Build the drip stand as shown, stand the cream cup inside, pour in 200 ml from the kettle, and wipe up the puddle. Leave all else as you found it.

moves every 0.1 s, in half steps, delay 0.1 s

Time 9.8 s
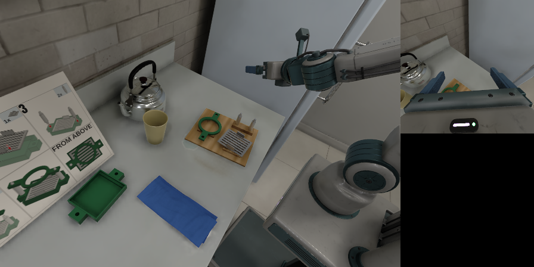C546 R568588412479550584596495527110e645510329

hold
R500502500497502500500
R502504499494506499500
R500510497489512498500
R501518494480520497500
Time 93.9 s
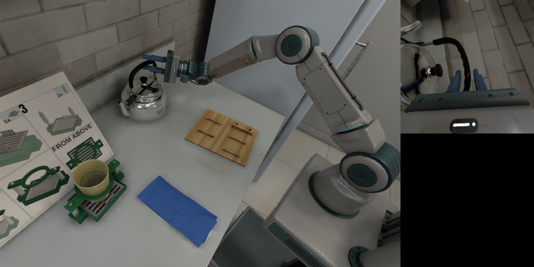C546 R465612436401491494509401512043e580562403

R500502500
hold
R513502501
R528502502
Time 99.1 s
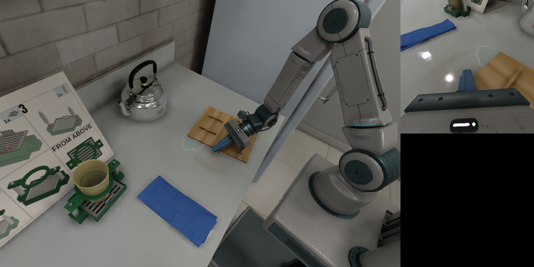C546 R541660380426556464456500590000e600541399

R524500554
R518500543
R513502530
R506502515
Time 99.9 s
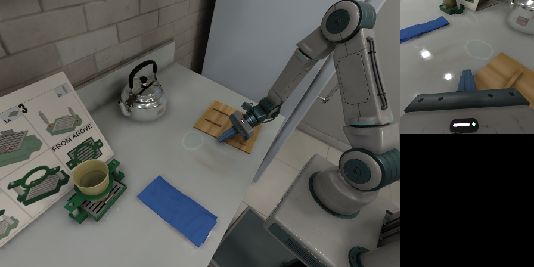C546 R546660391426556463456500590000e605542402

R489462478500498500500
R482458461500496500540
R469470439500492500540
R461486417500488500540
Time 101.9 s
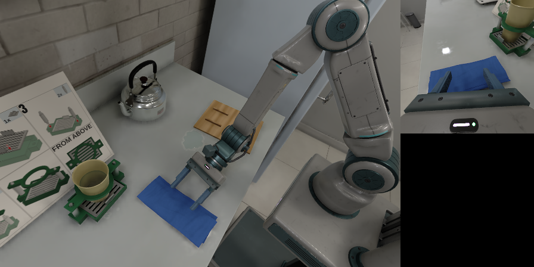C546 R514650323442557442429500571076e579536373

hold
R498512497
R493526493
R489540488
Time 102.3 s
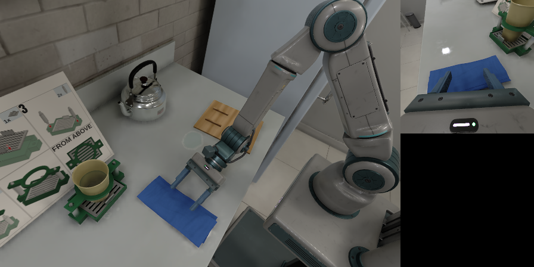C546 R513651323442557442429500571076e578537373

R488546486
R491542487
R491530491
R496514498
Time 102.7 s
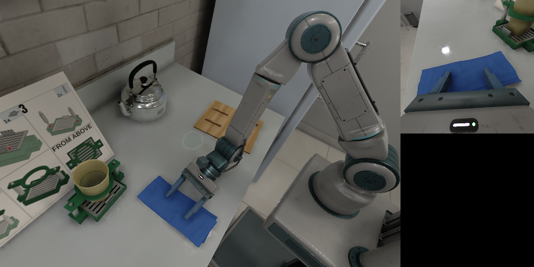C546 R510660320442556442429500571076e570544373

R500508500502500499490
R500510500502500499490
R500508500502500499490
R498508501502500499490
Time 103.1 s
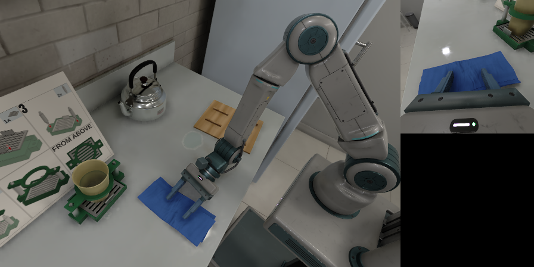C546 R510660320441555441429501571065e569546373

R498508501503500498490
R501508502503500498490
R501508502502502499490
R500508503502502499490
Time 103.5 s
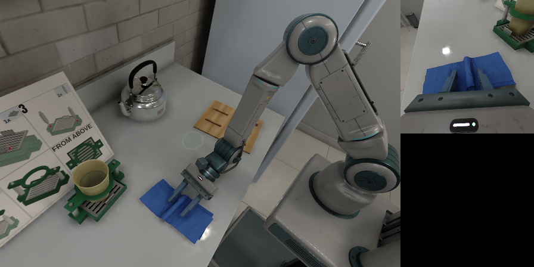C546 R510660320442556441429501570045e569546373

R500508503503500498490e500504503
R501510502503500498490
R501508502502500499490
R501508502502500499490
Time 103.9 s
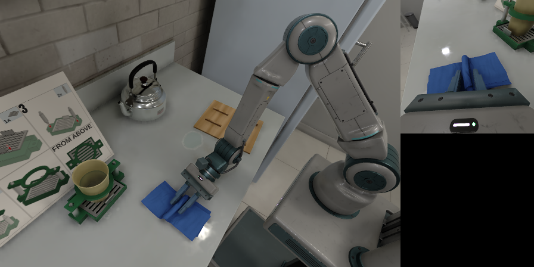C546 R510660320441555441429500571026e569546374

R500510503503500498490
R500510503503500498491
R501508502503500498492
hold
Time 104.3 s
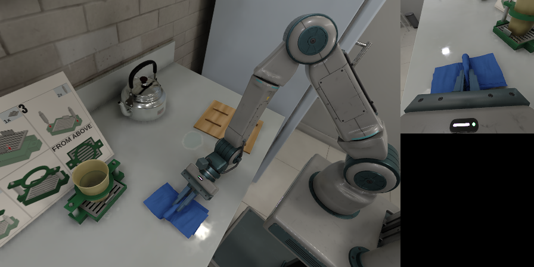C546 R510660320441555441429500571008e569546374

hold
hold
R500508503500500497495
hold
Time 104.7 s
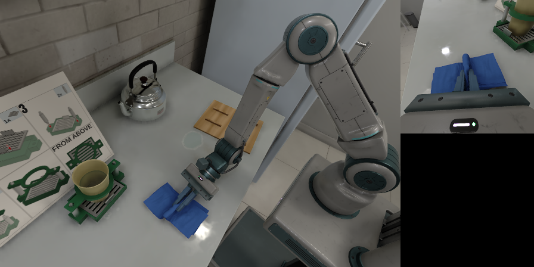C546 R510660320441555441429500570005e569546374

hold
hold
R498502511
R499496523503502498500
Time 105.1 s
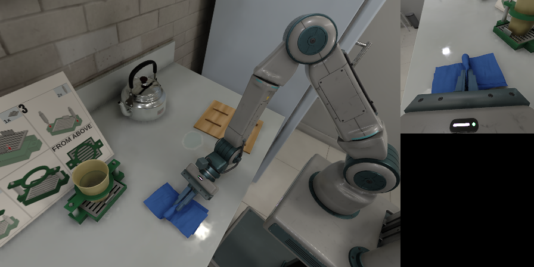C546 R510660320442555441429500570005e569546374

R498492543503506498500
R499492562502508499500
R496496581502510499500
R494500592502512499500
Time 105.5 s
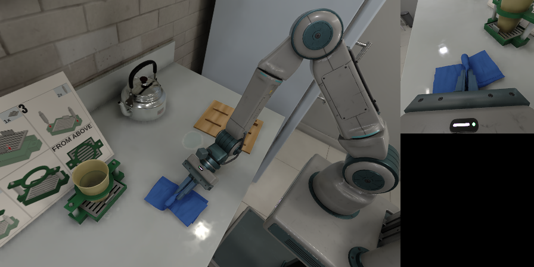C546 R510659330440557444432500573005e573544377

R496502596502514499500
R498502594502514499500
R496502596500514497500
R495502597500514497500
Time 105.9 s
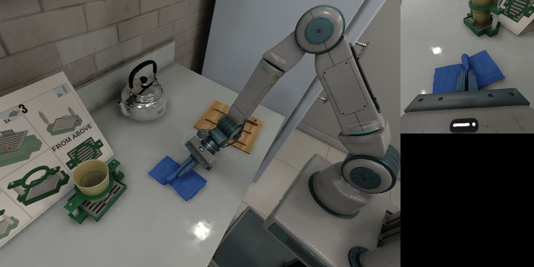C546 R509659350435558451439500580005e579544384

R495502597503514498500
R498502594503514498500
R499502589502512499500
R501504582500510500500
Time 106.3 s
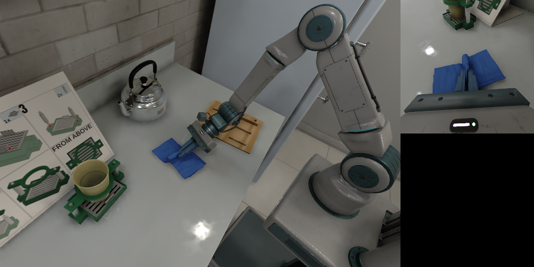C546 R508659370432560458447500585005e583544390

R503506574
R506508567
R507506566
R510506566
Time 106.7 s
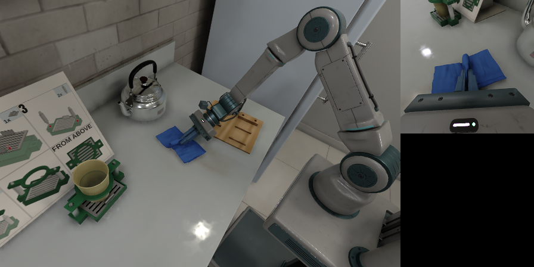C546 R509660385431560460450500586005e586547395

R518506563
R529506558
R543506548
R556506531
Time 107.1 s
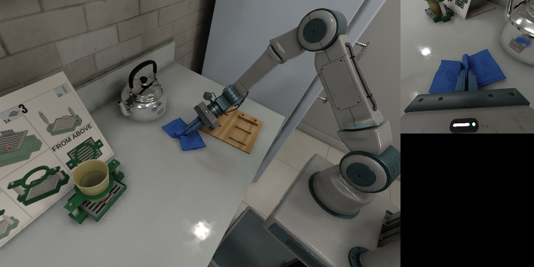C546 R514660398430559460450500587005e589548399

R565506506
R564506480
R548506457502500496500
R525506441
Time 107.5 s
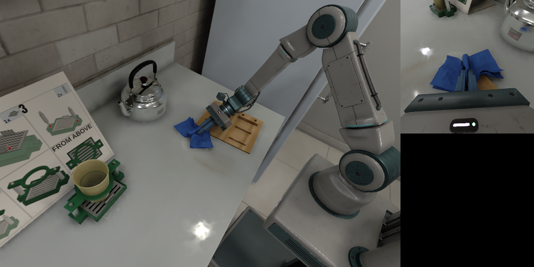C546 R526660398430559461451500587005e595546401

R500506434
R483506434
R471506435
R463506440499500498500
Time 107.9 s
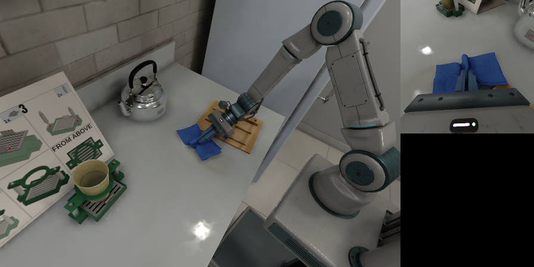C546 R525660386431561461451499587005e595543398

R446506455
R438506478
R441506510
R455506534
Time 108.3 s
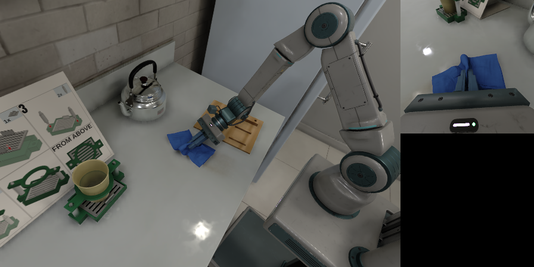C546 R515660379431560460450500587005e590544395

R482506547
R504506551
R518506551
R525506546
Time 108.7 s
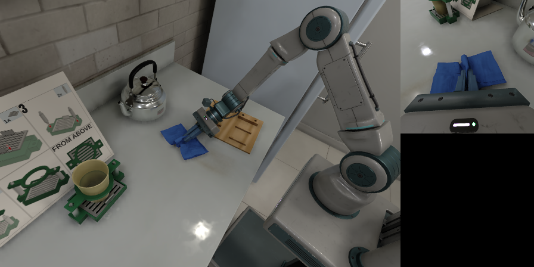C546 R512660389431560460450500587005e589547397

R533506540
R539506531
R543506509
R540506487
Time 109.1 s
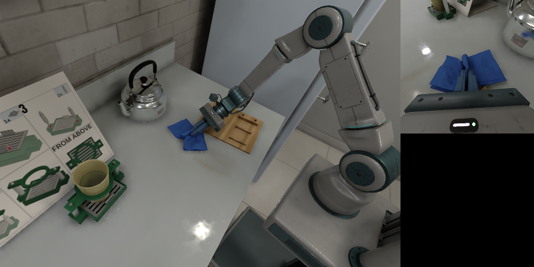C546 R519660396431560460450500587005e592547400

R522506465
R504506453
R487506450
R478506452
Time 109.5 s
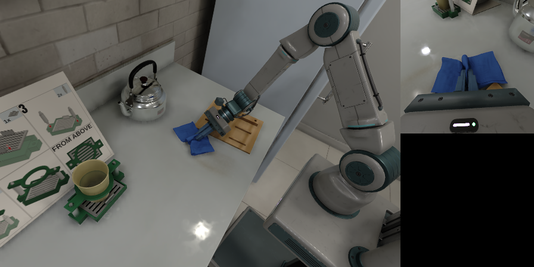C546 R523660390430560461451500587005e595544399

R467506457
R462506470
R464506494
R472506515
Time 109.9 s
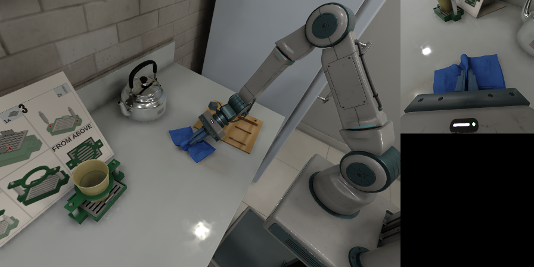C546 R517660384431561460450500587005e591544397

R494506519
R514506512
R524506517
R525506529
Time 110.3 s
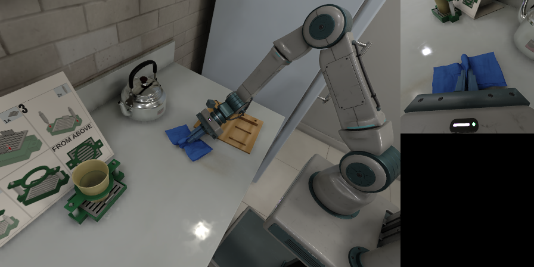C546 R516660387431560460450500587005e591546397

R520506535
R513506530
R507506517
R503506508
